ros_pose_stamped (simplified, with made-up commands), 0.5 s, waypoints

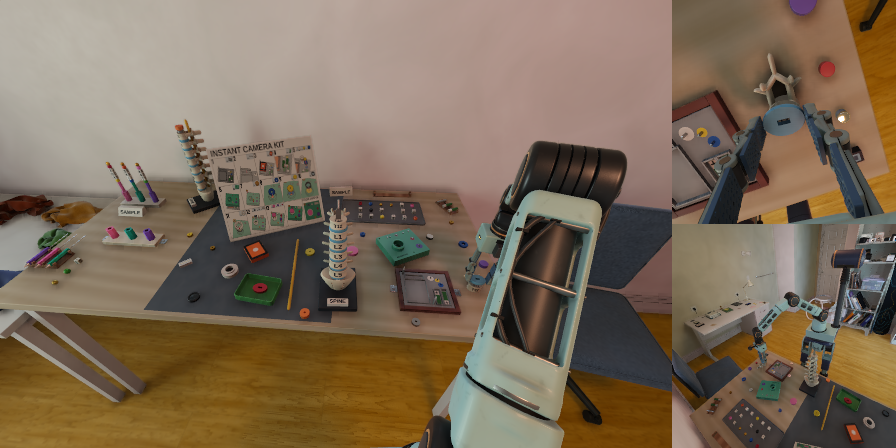R 525 -322 63, -1 0 -100, -24 -97 0, 47. Base. Camera 6 133 702, 77 -2 -63, -2 -100 0
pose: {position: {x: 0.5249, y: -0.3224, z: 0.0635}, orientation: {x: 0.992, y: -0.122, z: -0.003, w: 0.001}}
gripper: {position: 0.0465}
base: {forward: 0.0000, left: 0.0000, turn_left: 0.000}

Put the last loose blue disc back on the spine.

pose: {position: {x: 0.5285, y: -0.1922, z: 0.1987}, orientation: {x: 0.997, y: -0.079, z: -0.004, w: 0.001}}
gripper: {position: 0.0405}
